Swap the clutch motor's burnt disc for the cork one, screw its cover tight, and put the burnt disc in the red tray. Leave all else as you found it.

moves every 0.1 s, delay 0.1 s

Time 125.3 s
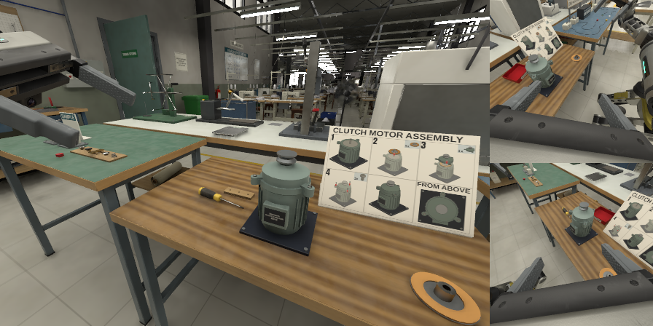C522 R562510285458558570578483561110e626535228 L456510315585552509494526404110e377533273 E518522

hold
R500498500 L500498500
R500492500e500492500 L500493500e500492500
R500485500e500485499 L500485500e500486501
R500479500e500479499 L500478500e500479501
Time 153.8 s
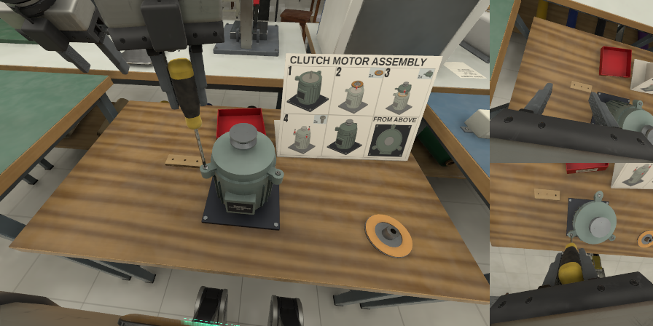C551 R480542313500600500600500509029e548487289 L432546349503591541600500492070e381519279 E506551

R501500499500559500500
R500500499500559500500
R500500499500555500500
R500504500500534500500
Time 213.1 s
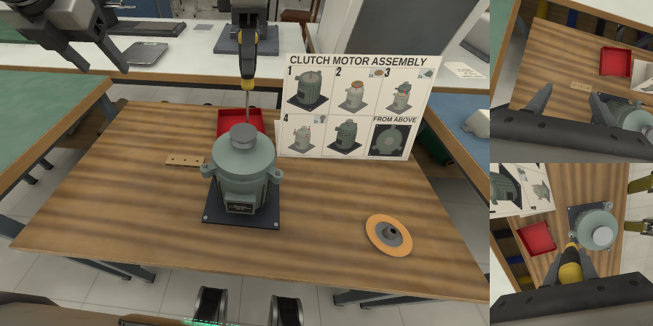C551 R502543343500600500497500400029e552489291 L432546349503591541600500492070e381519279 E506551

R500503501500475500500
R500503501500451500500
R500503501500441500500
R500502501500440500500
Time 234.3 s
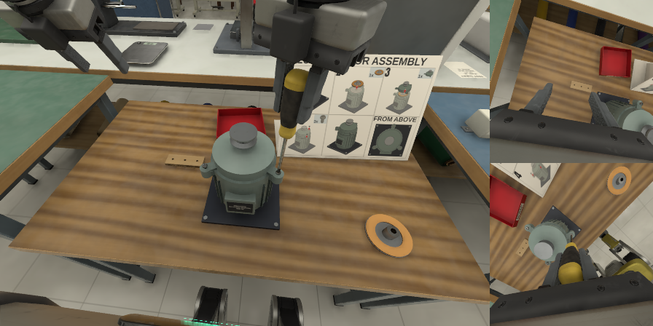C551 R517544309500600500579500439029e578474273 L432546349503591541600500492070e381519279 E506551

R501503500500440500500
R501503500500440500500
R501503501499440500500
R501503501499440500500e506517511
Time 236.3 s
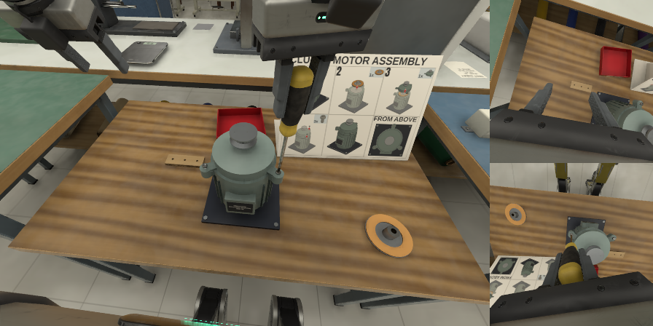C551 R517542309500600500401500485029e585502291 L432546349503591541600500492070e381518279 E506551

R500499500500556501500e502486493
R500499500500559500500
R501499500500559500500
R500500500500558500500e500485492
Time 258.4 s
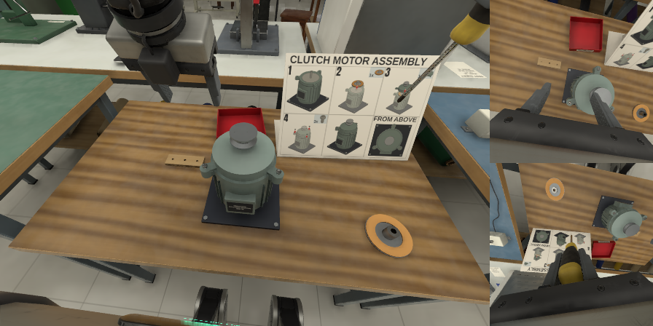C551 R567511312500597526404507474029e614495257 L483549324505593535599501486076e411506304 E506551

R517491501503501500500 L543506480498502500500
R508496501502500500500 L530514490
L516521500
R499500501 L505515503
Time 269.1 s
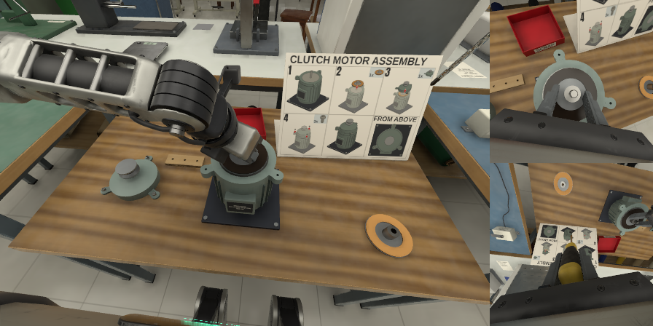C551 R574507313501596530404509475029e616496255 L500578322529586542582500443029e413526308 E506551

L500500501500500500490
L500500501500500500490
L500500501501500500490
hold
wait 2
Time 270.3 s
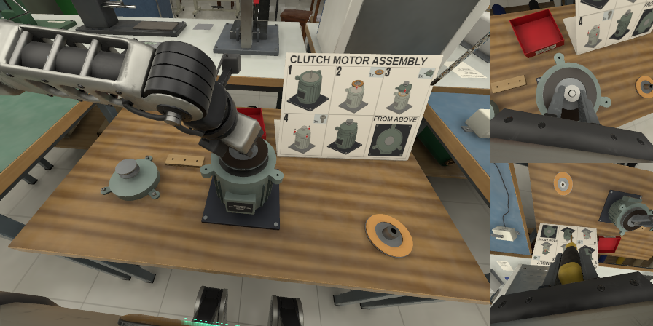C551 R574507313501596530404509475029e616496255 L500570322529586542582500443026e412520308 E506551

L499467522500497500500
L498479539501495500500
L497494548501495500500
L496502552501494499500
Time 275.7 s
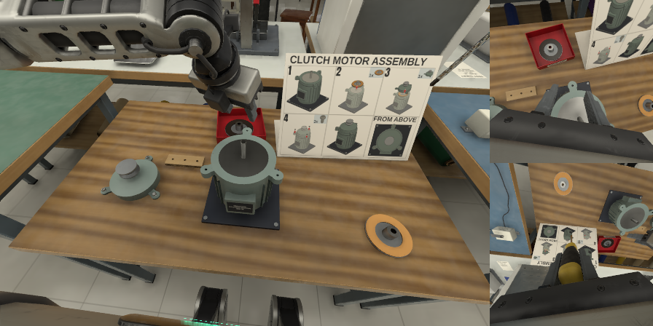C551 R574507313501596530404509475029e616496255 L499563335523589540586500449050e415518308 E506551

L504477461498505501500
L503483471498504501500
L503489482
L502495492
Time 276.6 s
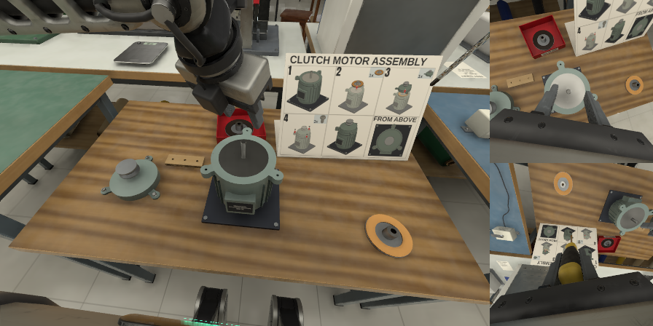C551 R574507313501596530404509475029e616496255 L500555322524590537583500444050e415513308 E506551

B494500465
L501500499 B491500449
R502500498 L501500499500501500500 B489501439
B488501436
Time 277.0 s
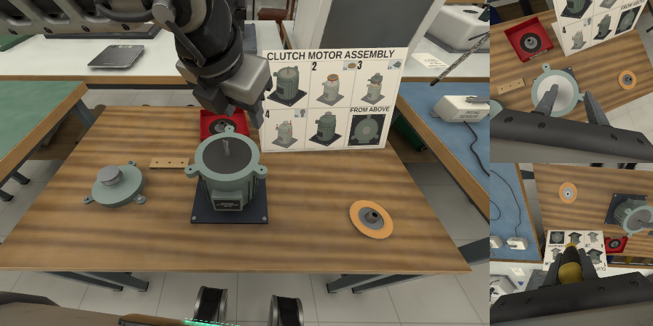C551 R574507313501596529404509475029e615496258 L500556322524590536583500444050e414513306 E506551

L500499500 B489501440
B491500450
B494500465
R499499501 B497500484
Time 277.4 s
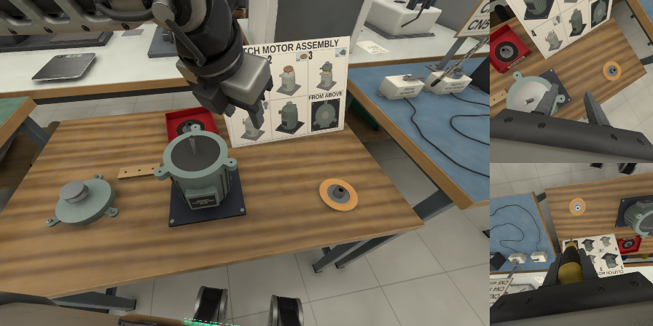C551 R574507313501595530404509475029e616496255 L500555322524590536583500444050e415513308 E506551

R498499502 L498501501500499500500
hold
hold
hold
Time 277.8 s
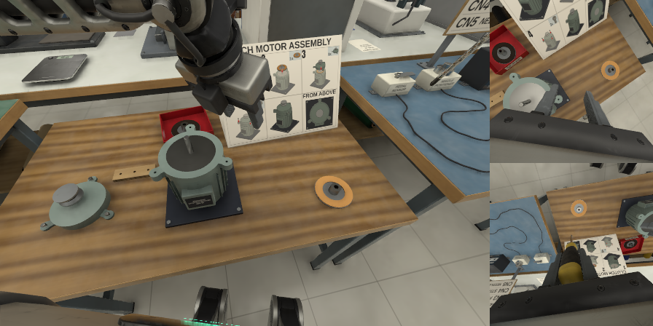C551 R574507313501596530404509475029e616496255 L500556322524590536583500444050e415513308 E506551

hold
hold
L510507500500502500500
L522515499500504500500
L533523499500506500500
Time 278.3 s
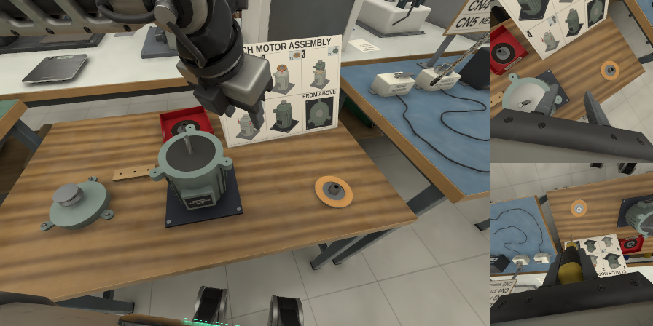C551 R574507313501596530404509475029e616496255 L503558322525590536582500443050e419514310 E506551

L539528499500507500500
L541530498500508500500
L543530498500508500500
L543530498500508499500
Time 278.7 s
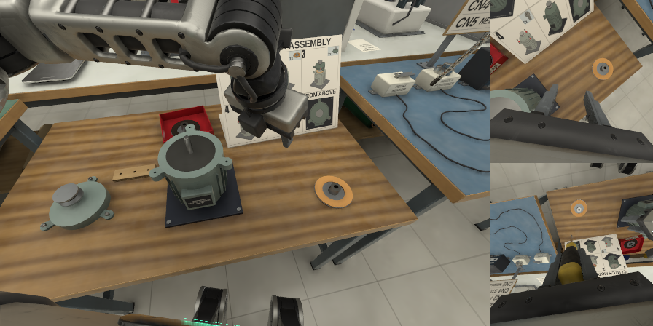C551 R574507313501596530404509475029e616496255 L517568321527590533577501436050e431519314 E506551

L543530498500508499500
L542530498500508500500e537516502
L543530498500508500500e538515499
L543530499500508499500e536516497
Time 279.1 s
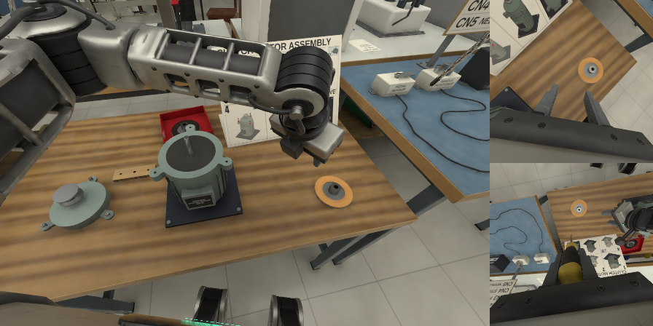C551 R574508313501596530404509475029e616496255 L536582321531590529569500427050e448527316 E506551

L542531499500508499500
L540531499500508499500
L536533498500507500500
L522534499
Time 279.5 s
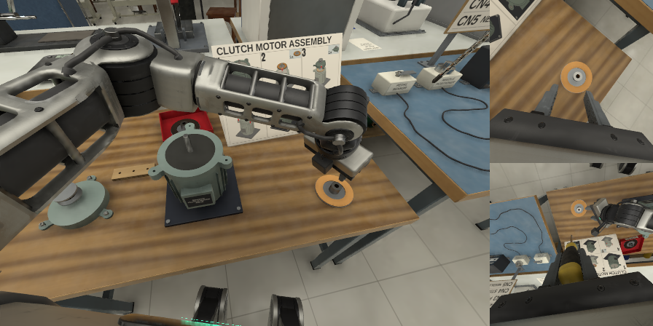C551 R574506313501596529404509475029e615495255 L554593320534590525559500420050e464533313 E506551

L508531500501502499500
L501518500
L500506500
hold
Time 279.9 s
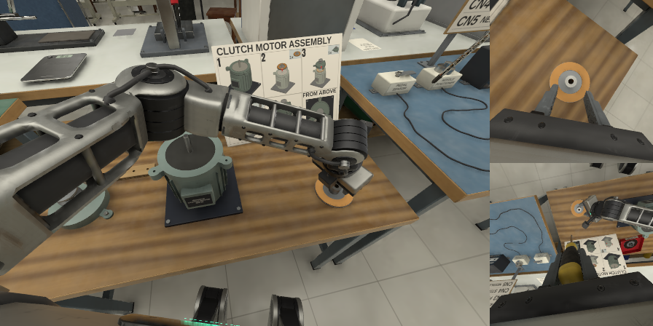C551 R574506313501596530404509475029e616495255 L559605319536590524556500417050e470540310 E506551

hold
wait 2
L503508503
L506517506
L507521506
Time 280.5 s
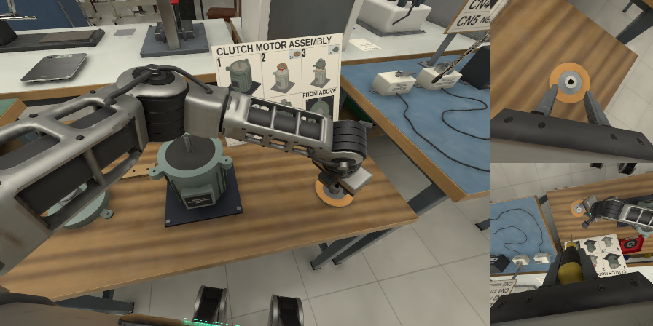C551 R574506313501596530404509475029e616495255 L560608320536590524556500417050e471543309 E506551

L507520506
L506517505
L505513504
L504509503
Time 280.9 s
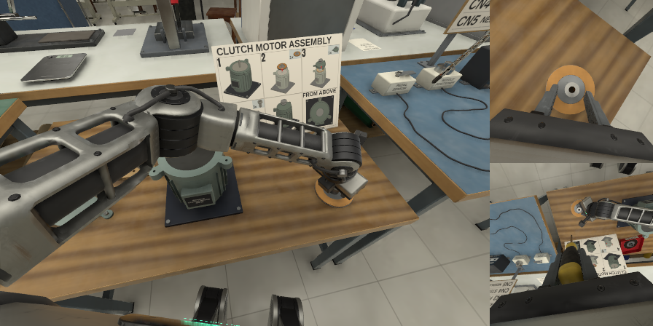C551 R574506313501596530404509475029e615495255 L563615323536590524556500417050e474546307 E506551

L503506502
hold
hold
L500500500500500500460
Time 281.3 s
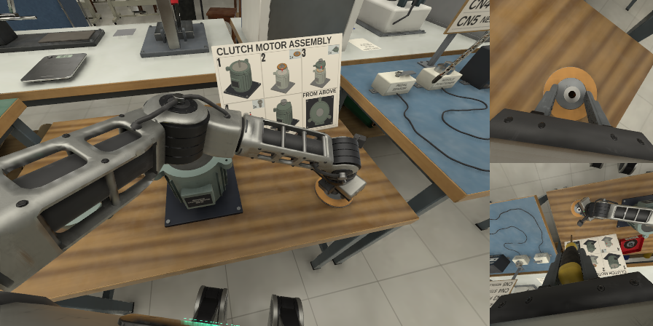C551 R574506313501596530404509475029e615495255 L564618323536590524556500417050e475548306 E506551

L500500500500500500460
L500500500500500500461
hold
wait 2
L499491500
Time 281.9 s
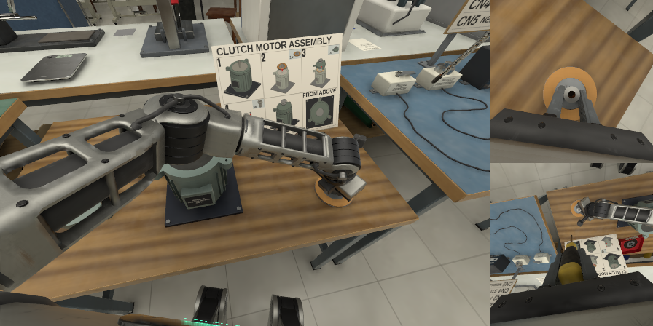C551 R574506313501596530404509475029e615495255 L564618323536590524556500417027e475548306 E506551

L496481500
L492468500
L487459500500499500500
L482455500
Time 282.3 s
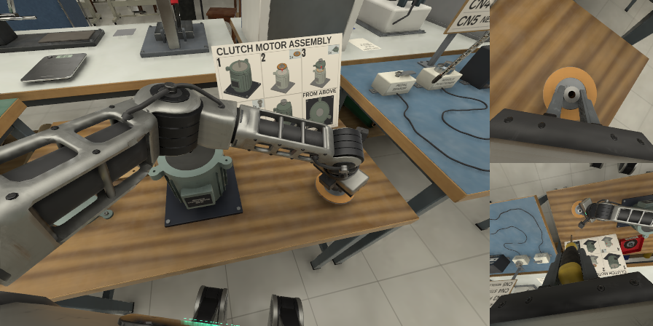C551 R574506313501596530404509475029e615495255 L562608323536590525556500417027e471541310 E506551

L476456500499497500500
L469460500499495500500
L464465499500494500500
L460468499500493500500
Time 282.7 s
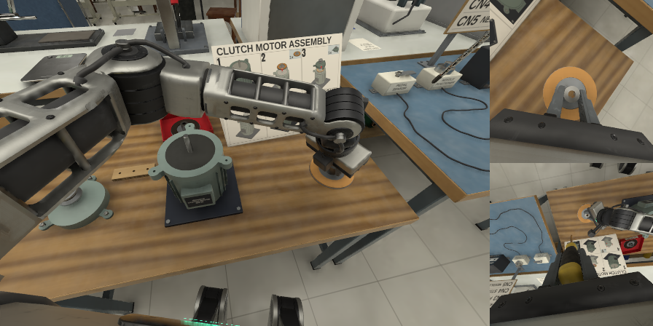C551 R574506313501596530404509475029e615495255 L550591323535590526560500420026e458531314 E506551

L459469499500492500500e463479504
L459470499500492501500e465477501
L459470498500492501500
L458470498500492500500
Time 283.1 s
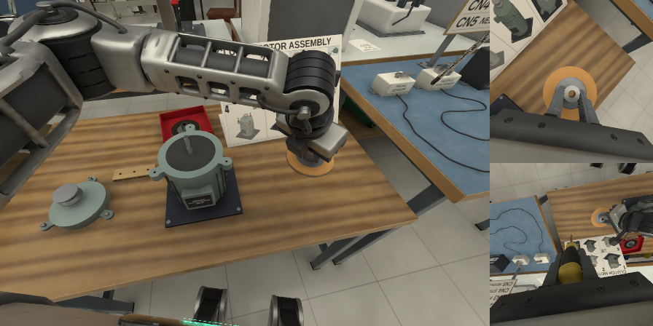C551 R574506313501596530404509475029e615496255 L533577323531590530569500428026e442522315 E506551

L458469499500492500500
L458470499499492500500
L459470499499492501500
L460471499500492501500
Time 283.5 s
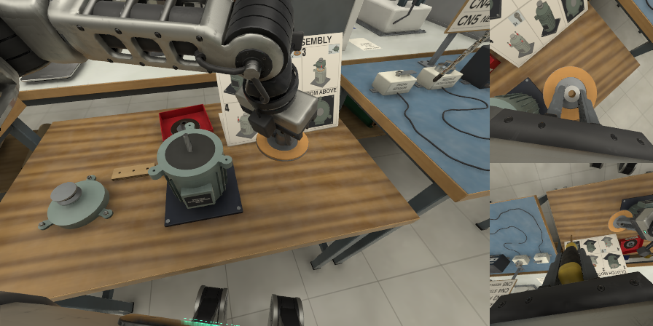C551 R574506313501596530404509475029e615495255 L515564322528590533577499436026e426516312 E506551

L464474499500493500500
L473481499500495500500
L483488500500497500500
L492493500
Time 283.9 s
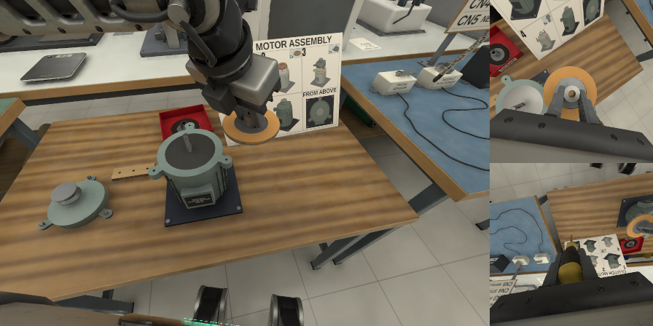C551 R574506313501596530404509475029e615495255 L502555322525590535582500443026e416512308 E506551

hold
hold
hold
B501500505
B503500517
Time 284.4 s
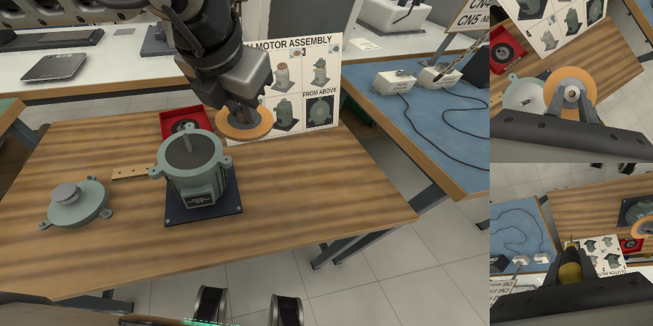C551 R574506313501596530404509475029e615495255 L500554322524590535582500443026e415512308 E506551

B506500535
R499500501 L499500501 B509500551
R498500501 B511501561
B512501563
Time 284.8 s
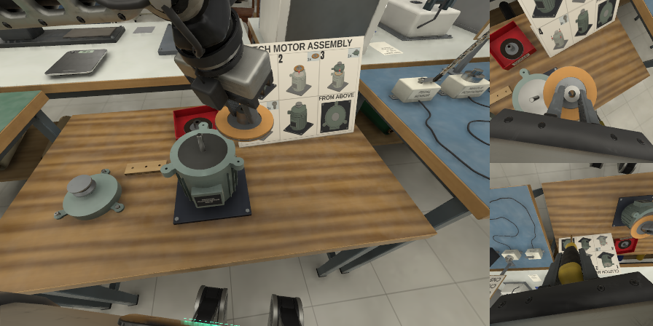C551 R574506313501596530404509475029e615495255 L500554322524590536583500443026e415512308 E506551

L499499500500499500500 B511501560
B509500551
L500499499 B506500537
R501499499 B503500518
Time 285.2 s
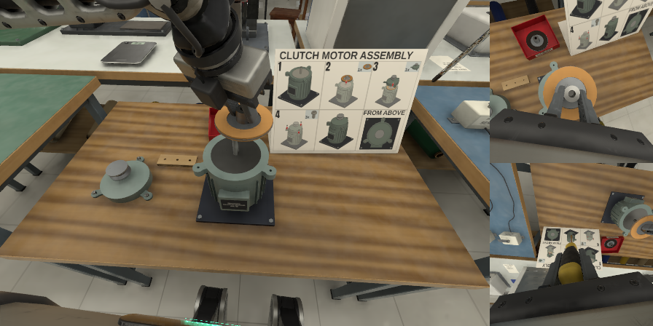C551 R574506313501596529404509475029e615495257 L500554322524590536583500444026e415512307 E506551

L501499499
hold
R501500499 L501499500500501500500
hold
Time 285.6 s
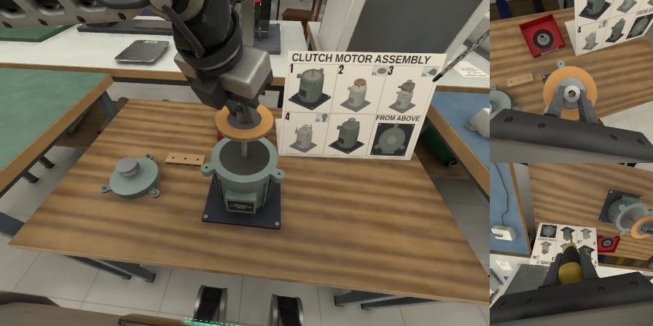C551 R574506313501596530404509475029e615495255 L500554322524590536583500444026e415512308 E506551

L500500500500500500500
hold
hold
Re502497499 L500509500
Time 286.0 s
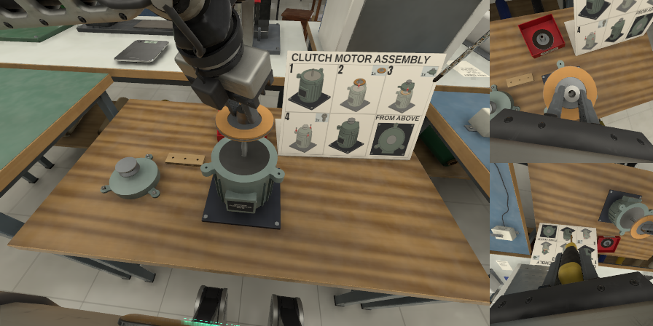C551 R574506313501596530404509475029e615495255 L500554322524590535583500444026e416512308 E506551

L500519500500501500500
L499522500
L499519500
L500510500
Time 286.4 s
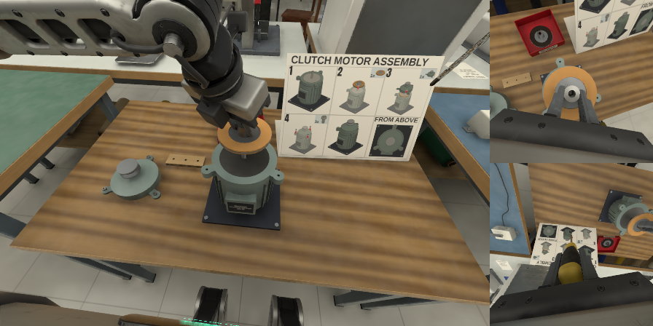C551 R574507313501596530404509475029e616496255 L500563322524590535582500443026e415516308 E506551

hold
L500499500
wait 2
L500502499
L499504499
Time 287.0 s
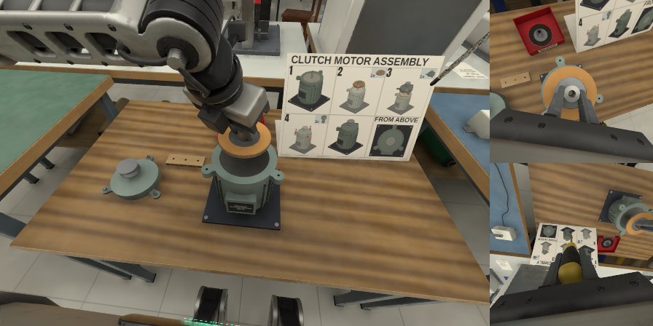C551 R574507313501596530404509475029e616496255 L500565322524590535582500443026e415518309 E506551

L499506499
L500507500
L500509500
L500511500
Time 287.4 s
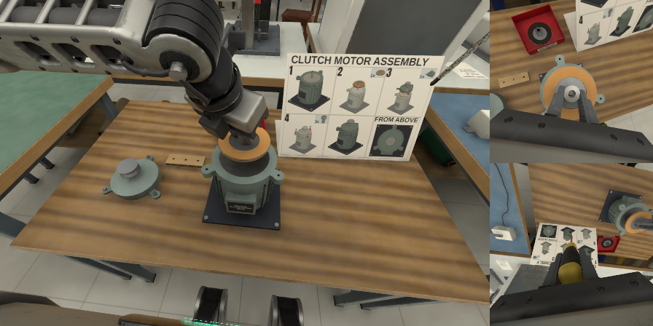C551 R574507313501596530404509475029e616496255 L500568322524590535582500443026e415520309 E506551

L500514499
L500517499
L500516500
L500513500
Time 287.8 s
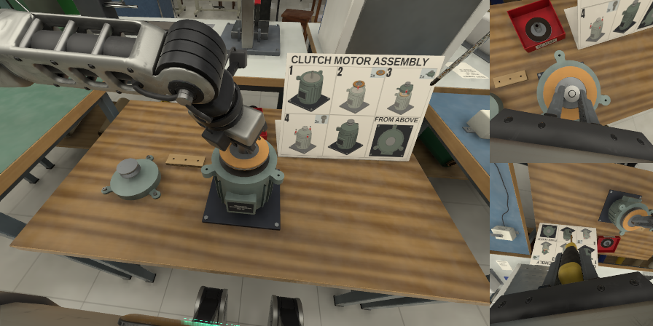C551 R574507313501596530404509475029e616496255 L500575322524590535582500443026e415523309 E506551

L500510500
L499507500
L500504500
hold
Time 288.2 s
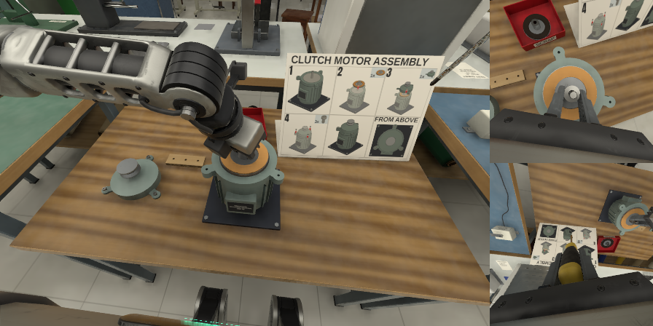C551 R574507313501596530404509475029e616496255 L500578322525590536582500443026e415525310 E506551

hold
L500503500500500500524
hold
hold
hold
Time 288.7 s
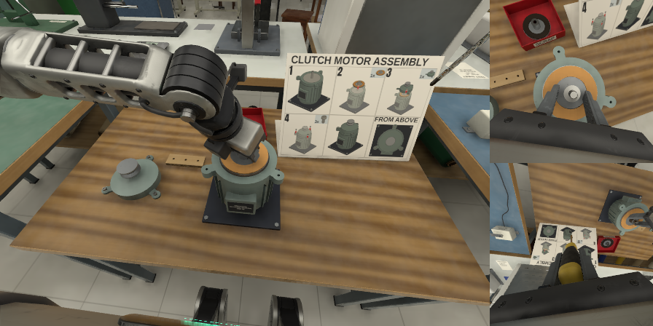C551 R574507313501596530404509475029e616496255 L500578322525590536582500443050e415526310 E506551

L499498499
L495486494e495488497
L490472489500499500526
L478469490499497501500
L465475496498495501500
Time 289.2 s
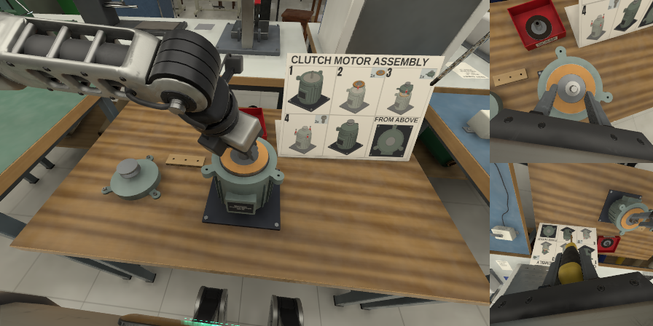C551 R574507313501596530404509475029e616496255 L498573320525590536582500443067e413521308 E506551

L453486503498493501500
L447495507498491501500
L445499508498490501500
L445499509497490501500
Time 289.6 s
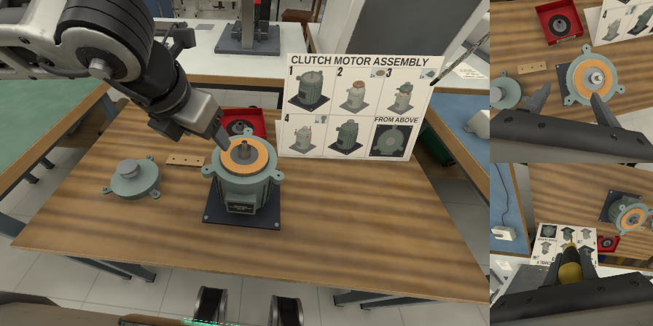C551 R574507313501596530404509475029e616496255 L480566320520591536588500452076e397520298 E506551

L445499509497490501500e466505459
L445499509498489501500e472503459
L445499509498489502500
L445501510498490502500
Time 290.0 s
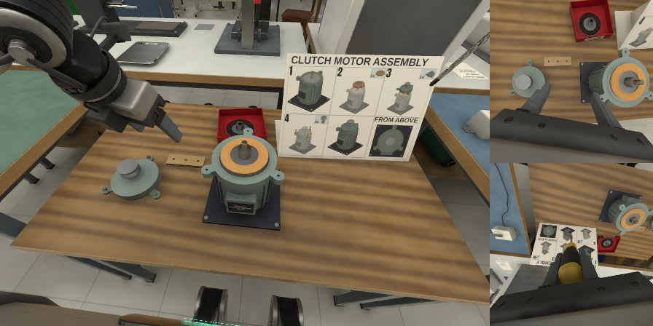C551 R574507313501596530404509475029e616496255 L456565324514593535594499466076e381523280 E506551

L447509509497491501500
L450518508498492501500
L459531507499494501500
L468542505499496501500
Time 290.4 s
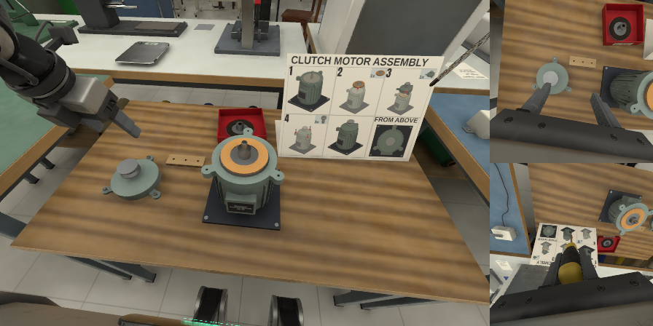C551 R574507313501596530404509475029e616496255 L433569328508594533598499479076e374527265 E506551

L477548504
L483549503
L488542501
L491532501
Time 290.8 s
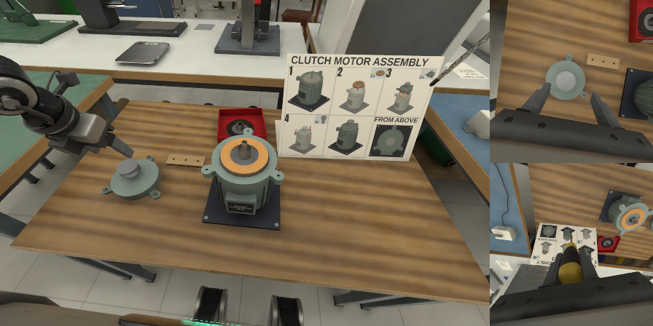C551 R574507313501596530404509475029e616496255 L421591330506595532598500482076e372530258 E506551

L495517500
L498506500
hold
hold
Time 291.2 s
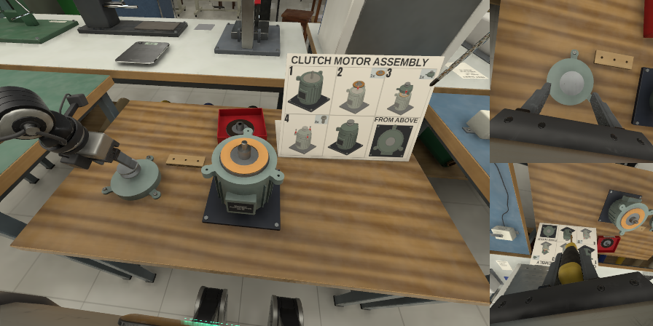C551 R574507313501596530404509475029e616496255 L419598331506594533598500482076e372531258 E506551

L501508503
L501517506
L501521508
L501520508
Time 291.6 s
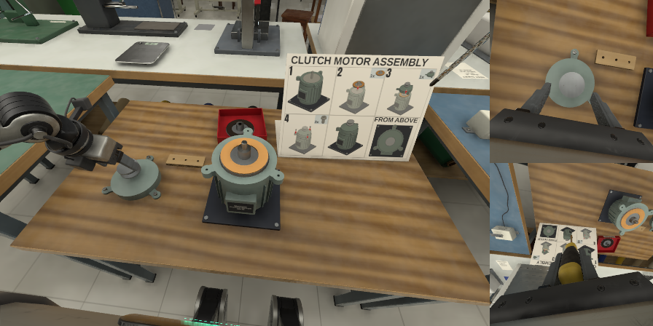C551 R574507313501596530404509475029e616496255 L420601332506594532598500482076e372531260 E506551

L501518506
L501514504
L501509504
L501506502
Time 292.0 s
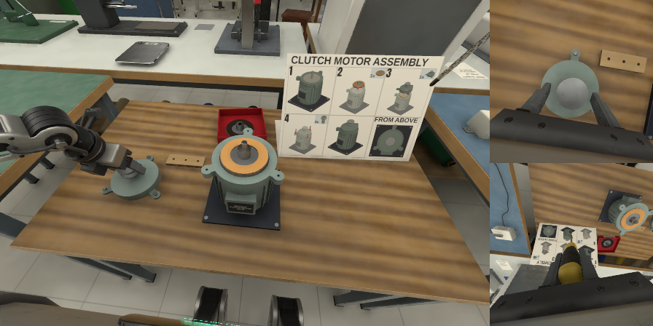C551 R574507313501596530404509475029e616496255 L420609334506594532598500482076e374533264 E506551

L500503501
hold
hold
L500500500500500500460
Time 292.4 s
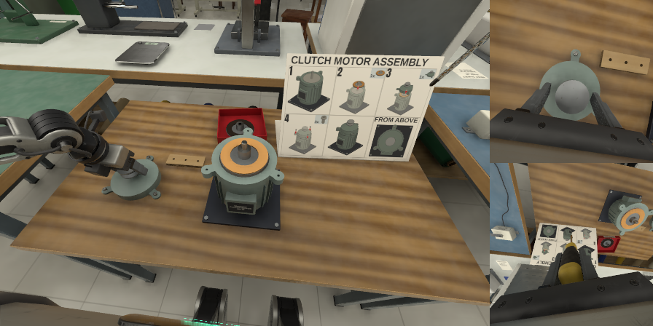C551 R574507313501596530404509475029e616496255 L420610335506594532598500483076e374533265 E506551

L500500500500500500460
L500500500500500500460
L500500500500500500490
L500500500500500500490
L500500500500500500490
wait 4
L500490502
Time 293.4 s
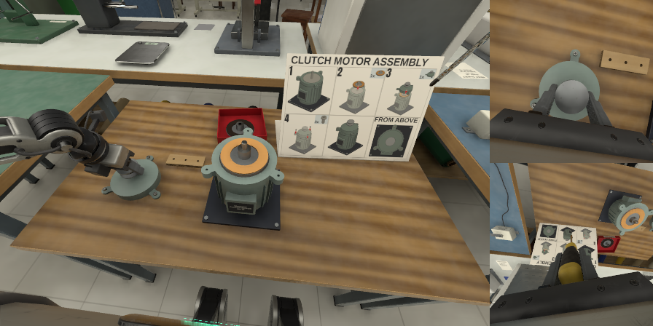C551 R574507313501596530404509475029e616496255 L420610335506594532598500483053e374533265 E506551

L500478504
L501462507
L501451507
L500446505
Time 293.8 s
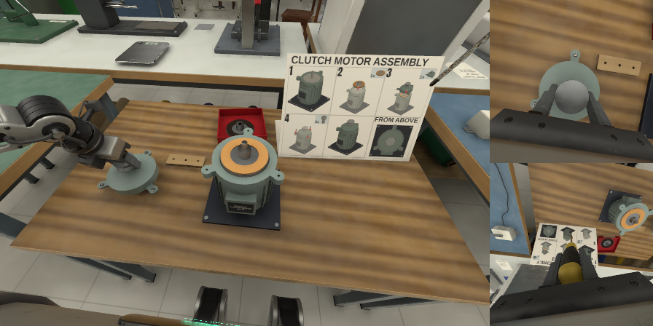C551 R574507313501596529404509475029e616496255 L420602336506595532598500482053e374532264 E506551

L500446503
L501446501
Re500500500 L502446499e500490500
L508447497e502489505
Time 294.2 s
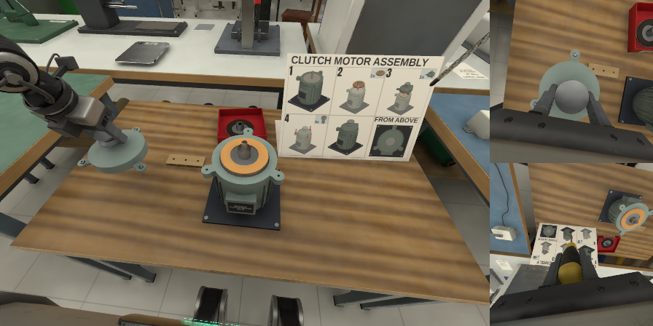C551 R574507313501596530404509475029e616496255 L421580338506595532598500483053e373529263 E506551

L515450496501501500500e504489511
L527457494
L537465492
L545476491
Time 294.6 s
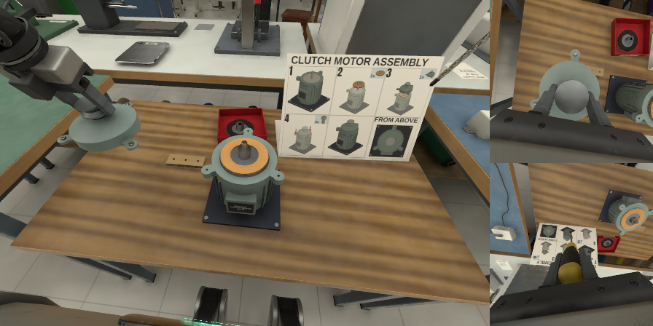C551 R574507313501596530404509475029e616496255 L427559336506594532598500482053e375525268 E506551

L549485491
L551492490e521485533
L551495490e524484533
L552496491e530484535
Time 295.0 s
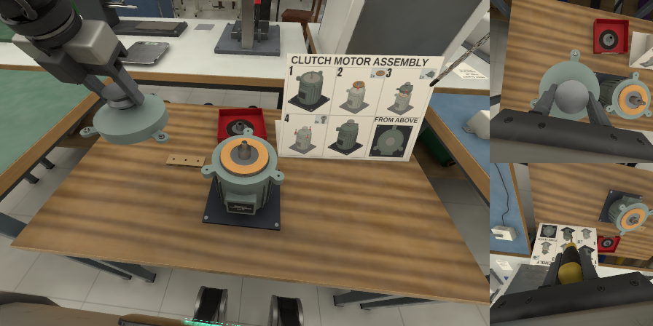C551 R574507313501596529404509475029e616496255 L447552332506594533598500482053e383519281 E506551

L552496491e534485535
L552496491e537485533
L551496491e540485530
L551496492e544484527
